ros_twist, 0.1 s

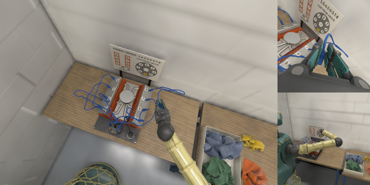R 838 -284 490, 79 26 -56, 45 -87 23, 15. Base. Camera 509 -210 1303, 40 9 -91, 35 -93 6

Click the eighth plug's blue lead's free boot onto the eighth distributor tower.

twist: {linear: {x: -0.061, y: 0.244, z: 0.064}, angular: {x: 0.29, y: -0.39, z: 0.04}}
gripper: {position: 0.000}
cmd_vel: {linear: {x: 0.000, y: 0.000}, angular: {z: 0.00}}
